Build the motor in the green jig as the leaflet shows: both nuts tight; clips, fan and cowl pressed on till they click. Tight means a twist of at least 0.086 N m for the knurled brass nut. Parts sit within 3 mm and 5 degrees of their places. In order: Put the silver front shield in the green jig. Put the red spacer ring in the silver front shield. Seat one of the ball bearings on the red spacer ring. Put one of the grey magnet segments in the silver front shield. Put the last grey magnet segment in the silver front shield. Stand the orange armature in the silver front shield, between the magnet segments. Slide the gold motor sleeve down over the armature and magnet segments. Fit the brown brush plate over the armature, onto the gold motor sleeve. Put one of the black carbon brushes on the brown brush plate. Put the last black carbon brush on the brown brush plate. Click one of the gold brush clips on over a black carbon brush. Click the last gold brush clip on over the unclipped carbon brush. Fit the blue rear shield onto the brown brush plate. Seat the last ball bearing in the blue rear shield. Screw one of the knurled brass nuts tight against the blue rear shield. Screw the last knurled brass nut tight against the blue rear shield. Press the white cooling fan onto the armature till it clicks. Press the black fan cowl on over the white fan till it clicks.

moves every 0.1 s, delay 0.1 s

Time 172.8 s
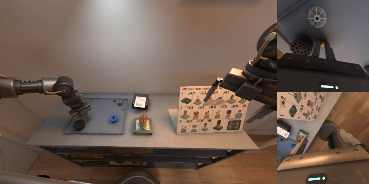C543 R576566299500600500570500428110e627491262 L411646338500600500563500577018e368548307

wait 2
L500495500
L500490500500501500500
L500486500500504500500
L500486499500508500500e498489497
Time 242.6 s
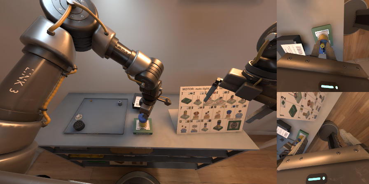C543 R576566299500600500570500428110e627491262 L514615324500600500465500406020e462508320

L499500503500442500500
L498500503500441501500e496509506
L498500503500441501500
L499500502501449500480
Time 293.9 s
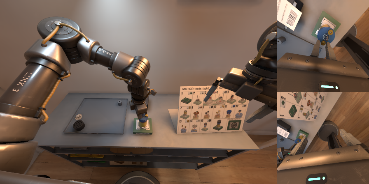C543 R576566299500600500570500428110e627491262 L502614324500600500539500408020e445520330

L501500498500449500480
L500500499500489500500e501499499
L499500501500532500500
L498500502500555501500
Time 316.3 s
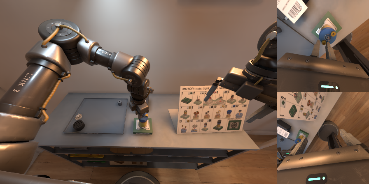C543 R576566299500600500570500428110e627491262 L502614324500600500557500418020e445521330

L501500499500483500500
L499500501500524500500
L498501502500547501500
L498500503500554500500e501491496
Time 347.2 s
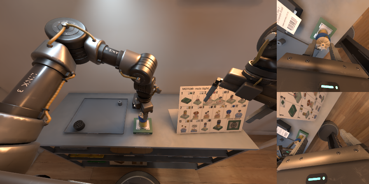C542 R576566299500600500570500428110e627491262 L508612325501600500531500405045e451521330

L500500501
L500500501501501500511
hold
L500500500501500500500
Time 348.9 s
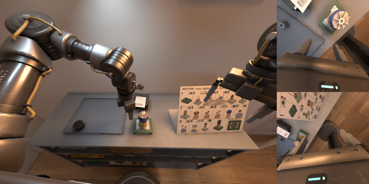C543 R576566299500600500570500428110e627491262 L485608325501600500542500409073e430517328

L445511500500491501500e448511493
L446512500500492500500e448511489
L445513500500491500500
L446512499500491500500
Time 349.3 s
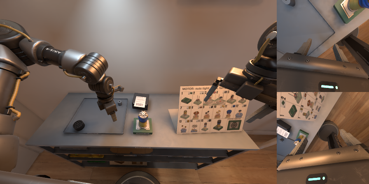C543 R576565299500600500570500428110e627491262 L462613325501600500554500416073e407521325

L446513499500491501500
L446514500500492501500
L446515499499492500500e453518472
L447516499500491500500e455517469
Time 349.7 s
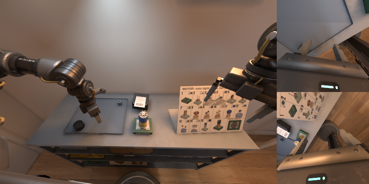C543 R576565299500600500570500428110e627491262 L439618325500600500564500423073e385528317

L447518500500491500500e458518467
L449519500500492501500
L453520500500493501500
L458520499500493501500
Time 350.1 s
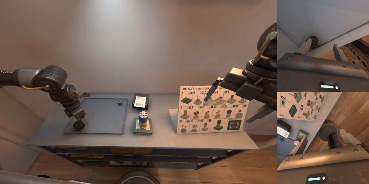C543 R576566299500600500570500428110e627491262 L417626325500600500573499432073e367536303

L468519500500495500500
L479516500501496500500
L490511500
L497507500
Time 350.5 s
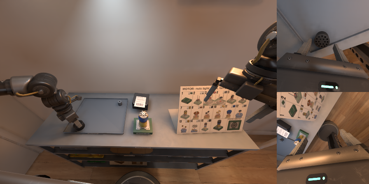C543 R576565299500600500570500428110e627491262 L405634324501600500578499437073e358543294

L500503500
hold
hold
L500502500
L500505501
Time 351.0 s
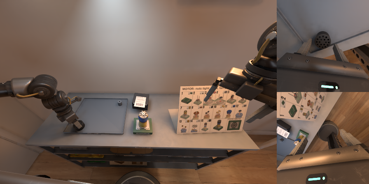C543 R576566299500600500570500428110e627491262 L405635324500600500578500437073e358544293

L500509501
L500513501
L499514500
L500512500
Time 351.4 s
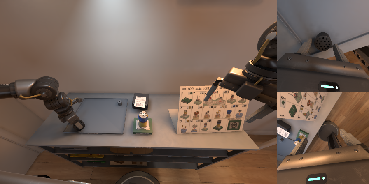C543 R576566299500600500570500428110e627491262 L405638325500600500578500437073e358546294

L500508500
L500504500
hold
hold
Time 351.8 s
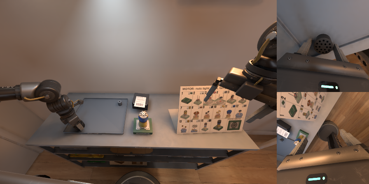C543 R576566299500600500570500428110e627491262 L405642325500600500578500437073e359548295

L500500500500500500460
L500500500500500500460
L500500500500500500460
L500500500500500500460
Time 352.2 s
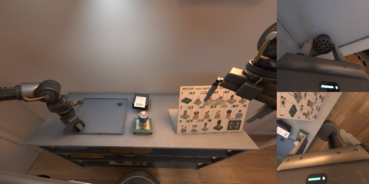C543 R576566299500600500570500428110e627491262 L405642325500600500578500437058e359548295

L500500500500500500490
L500500500500500500490
L500500500500500500490
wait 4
L502495500
L506489499
L515482500e508487509
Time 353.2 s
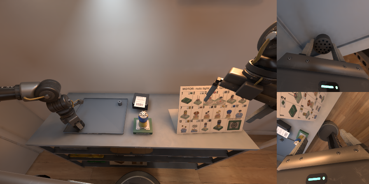C543 R576566299500600500570500428110e627491262 L405642325500600500578500437057e359547295

L525478500e515482517
L537474500
L545473500499501500500
L550473500
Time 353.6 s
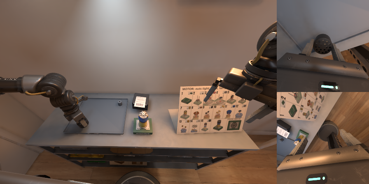C543 R576566299500600500570500428110e627491262 L417632325500600500578500437057e364541301

L551475500
L551476500500501500500e542475529
L551477500e545475526
L552478500e548476524
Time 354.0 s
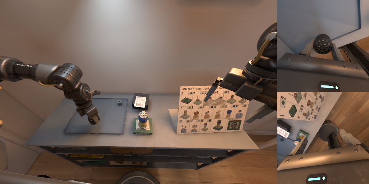C543 R576565299500600500570500428110e627490262 L438621325500600500577500436057e380531314

L553478500e549478521
L553480500500501499500e549480517
L553480500
L552480500500501500500
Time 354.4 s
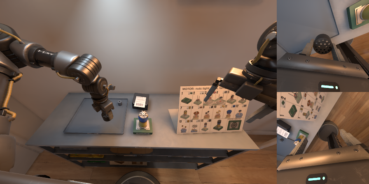C543 R576566299500600500570500428110e627491262 L457613325500600500576500435057e401522323

L554481500
L554482501500501500500
L554482501
L554483500500501499500e549487498
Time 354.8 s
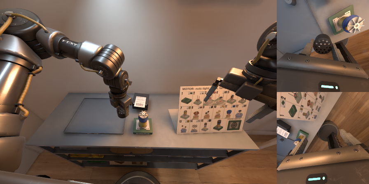C543 R576566299500600500570500428110e627491262 L482605325499600500575500434057e422516327

L553485500e549488496
L546489500
L537494500
L524504500
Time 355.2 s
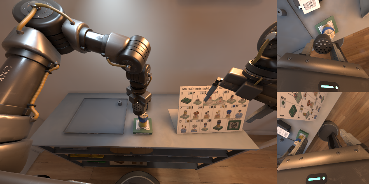C543 R576566299500600500570500428110e627491262 L501599325500600500575500434057e442511326

L512511500
L503511500
L500508500
L500503500500501500500
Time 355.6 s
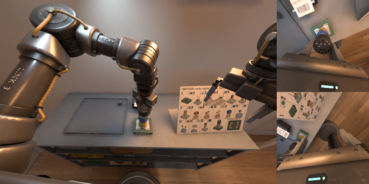C543 R576566299500600500570500428110e627491262 L508602325500600500575500434057e449514326

hold
hold
hold
hold
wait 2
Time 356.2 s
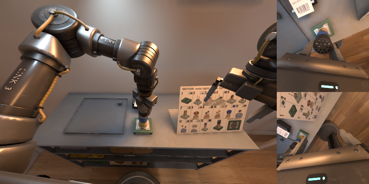C543 R576566299500600500570500428110e627491262 L508603325500600500574500433057e450514326

L500501500
L499503499
L499505499
L500506499
L500506500
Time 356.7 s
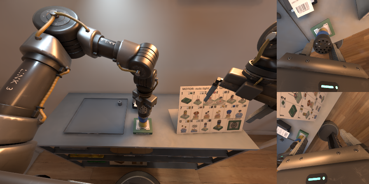C543 R576566299500600500570500428110e627491262 L508604325500600500574500433057e450515327

L500506500
L500505500
L500505500
L500506500
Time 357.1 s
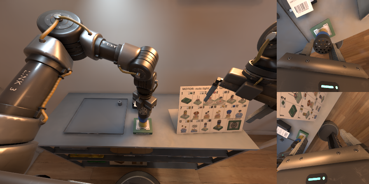C543 R576566299500600500570500428110e627491262 L508607325500600500574500433057e450517328

L499506500
L499506500
L500506500
L500506500
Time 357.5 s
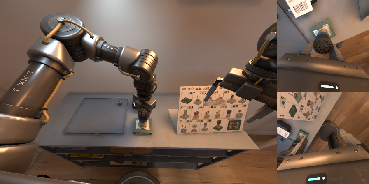C543 R576566299500600500570500428110e627491262 L508609325500600500574500433057e450518328

L500506500
L500504500
L500504500
L500503500
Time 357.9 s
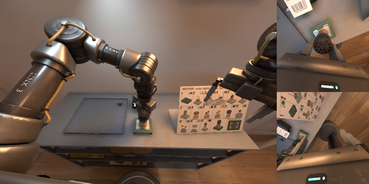C543 R576566299500600500570500428110e627491262 L508612325500600500574500433057e451520329

L500503499
hold
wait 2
L500502500
L500504500
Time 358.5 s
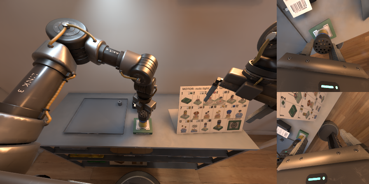C543 R576566299500600500570500428110e627491262 L508613325500600500574500433057e451521329

L499505500
L499507500
L499509500
L499511500
hold
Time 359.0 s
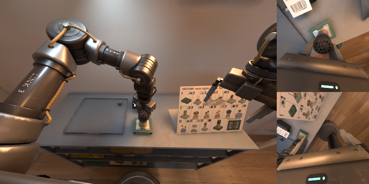C542 R576566299500600500570500428110e627491262 L508613325500600500574500433057e451521330

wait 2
L499505500
L499501500
L499500500
L499500499500500500515
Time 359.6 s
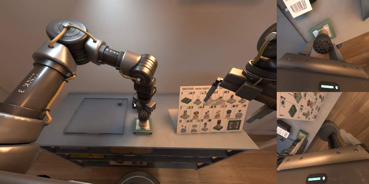C543 R576566299500600500570500428110e627491262 L508613325500600500574500433057e451521329

hold
hold
hold
L500499500
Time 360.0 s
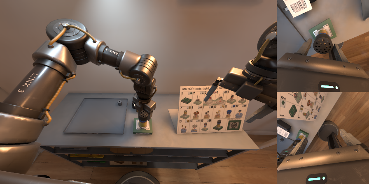C543 R576566299500600500570500428110e627491262 L508613325500600500574500433072e451521329

L500494500
L500487500
L500477499
L500466497500500500518e496474489
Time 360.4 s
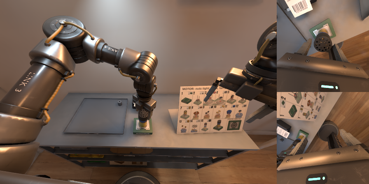C543 R576566299500600500570500428110e627491262 L508609324500600500574500433072e450520329

L500457489e496465483
L500451481e496456476
L499456473e496460476
L499462469e496469479
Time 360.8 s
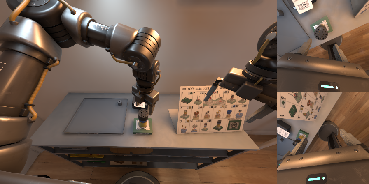C543 R576566299500600500570500428110e627491262 L508591319500600500574500433072e448506322

L499474472
L499484479
L500491486
L500495493
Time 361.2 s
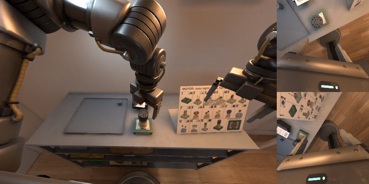C543 R576565299500600500570500428110e627491262 L508581308501600500574500433090e447496315

L500498497
hold
hold
hold
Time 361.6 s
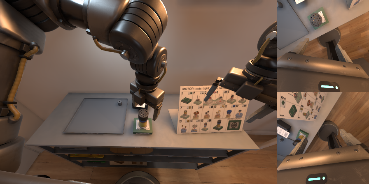C543 R576565299500600500570500428110e627491262 L508580307500600500574500433090e447495315

hold
hold
hold
hold
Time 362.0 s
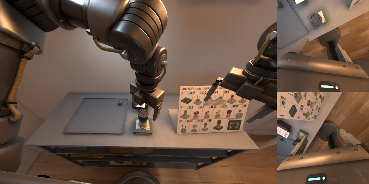C543 R576565299500600500570500428110e627491262 L508580307500600500574500433090e447495315

hold
hold
hold
hold
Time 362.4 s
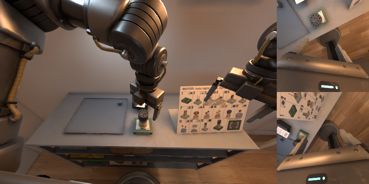C543 R576565299500600500570500428110e627491262 L508580307500600500574500433090e447495315

done
